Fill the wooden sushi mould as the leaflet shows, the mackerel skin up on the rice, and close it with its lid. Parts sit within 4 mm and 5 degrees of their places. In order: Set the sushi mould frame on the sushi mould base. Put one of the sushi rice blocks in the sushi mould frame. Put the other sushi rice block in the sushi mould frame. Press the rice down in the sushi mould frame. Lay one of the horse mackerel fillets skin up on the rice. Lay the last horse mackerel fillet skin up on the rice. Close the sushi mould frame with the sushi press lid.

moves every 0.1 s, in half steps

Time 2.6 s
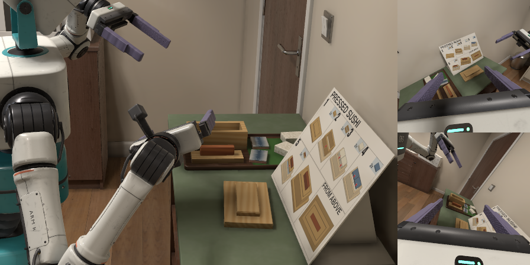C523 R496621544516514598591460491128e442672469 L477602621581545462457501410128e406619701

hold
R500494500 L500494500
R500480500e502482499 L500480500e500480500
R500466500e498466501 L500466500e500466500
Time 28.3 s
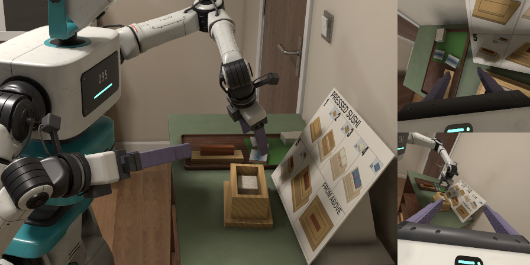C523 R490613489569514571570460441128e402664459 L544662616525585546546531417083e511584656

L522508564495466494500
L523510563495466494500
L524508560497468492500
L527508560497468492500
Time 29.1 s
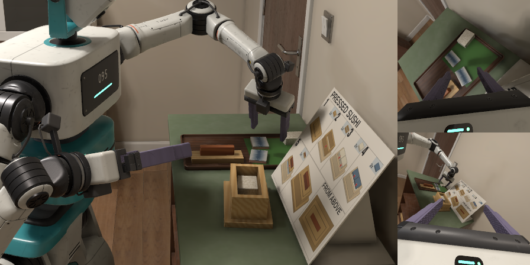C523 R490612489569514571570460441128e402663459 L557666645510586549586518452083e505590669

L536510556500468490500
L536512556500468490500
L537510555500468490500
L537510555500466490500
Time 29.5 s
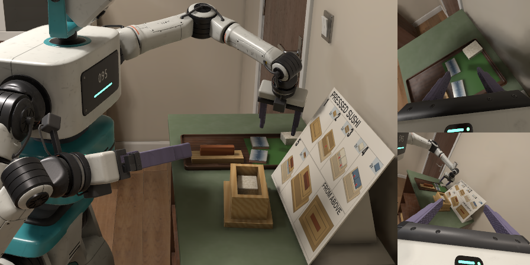C523 R490613489569514571570460441128e402663459 L564668656503586550596512473083e506592668

L539512553503466490500
L540512552503468490500
L542512551503468490500
L542512548504470489500
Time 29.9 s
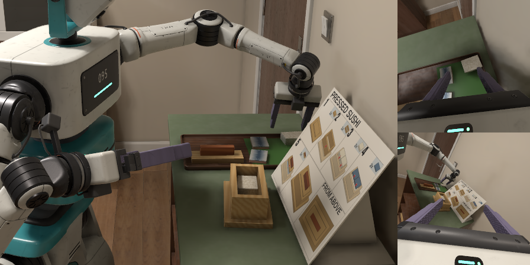C523 R490613489569514571570460441128e402663459 L574671670494586551600505502083e509596663

L539512543505472491500
L529508531502480493500
L519504518502488496500
L510502510502494496500
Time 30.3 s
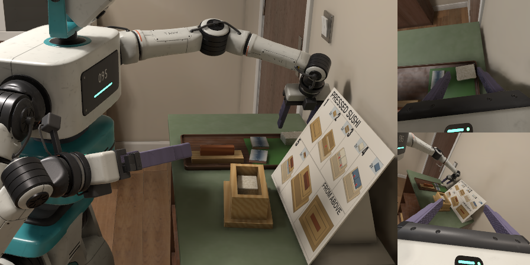C523 R490613489569514571570460441128e402663459 L580673676490585552599501517083e514600655

L505502504
hold
L501500502500500500500
hold
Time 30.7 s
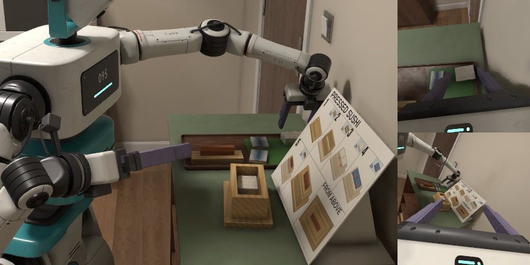C523 R490613489569514571570460441128e402663459 L580673676491585552598500517083e514601655

hold
hold
L499512508500498500500
L498524520500496500500
L498534517
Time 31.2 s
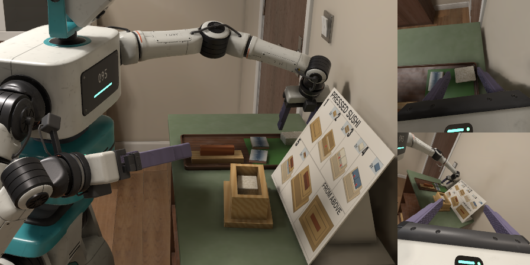C523 R490613489569514571570460441128e402663459 L580676678490585552598500519083e514602655

L499536508500498500500
L500532503
L500526500
L500516500
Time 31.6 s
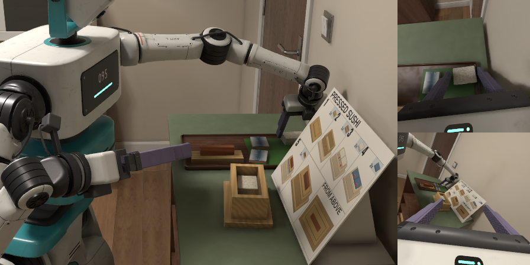C523 R490613489569514571570460441128e402663459 L580683680489585552598500520083e515606653

hold
hold
L500500500500500500480
hold
hold
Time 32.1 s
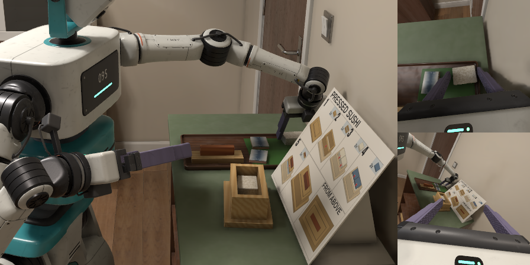C523 R490613489569514571570460441128e402663459 L580684680489585552598500520083e515607653

hold
hold
hold
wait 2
L500480500
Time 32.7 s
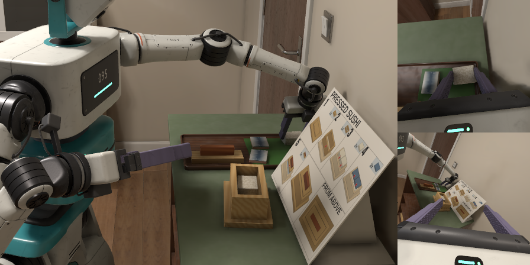C523 R490613489569514571570460441128e402663459 L580684680489585552598500520064e515607653

L498462497502502499500
L488456484500510497500
L475458468500520497500
L468462456501526494500e461450561
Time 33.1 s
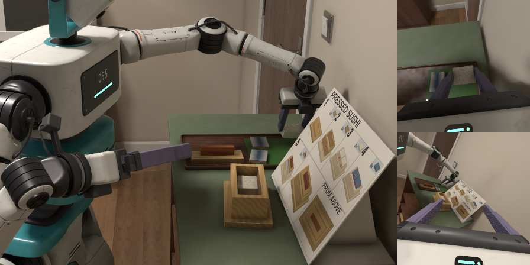C523 R490613489569514571570460441128e402663459 L578676677494585553599499514064e511599662

L460470445501530492500
L457474438499534493500
L458476436498536494500
L460478435498534494500
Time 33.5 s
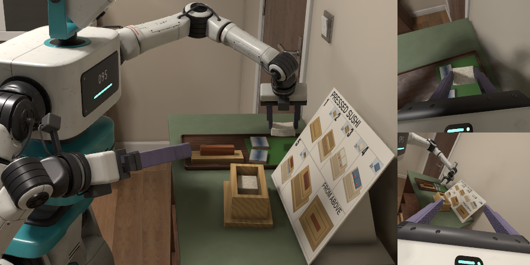C523 R490612489569514571570460441128e402664459 L568669663515584551599491485064e502592674

L460480432498534494500
L462480431497536492500
L463480433497536492500
L466482430497534492500
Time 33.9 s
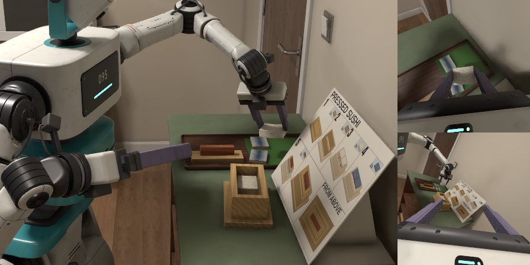C523 R490612489569514571570460441128e402664459 L559664648534584543590484459064e496591680

L466482427496534495500e492492506
L468484426496534495500e494486505
L470484425495536494500
L471486424494536495500
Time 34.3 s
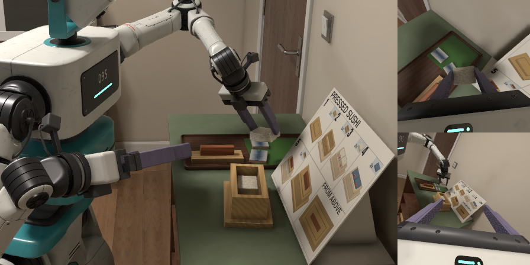C523 R490613489569514571570460441128e402664459 L552660631548582530575479437064e495590681

L473486422492534496500
L474488421492534496500
L477490419494536495500e509488488
L481490416494536495500
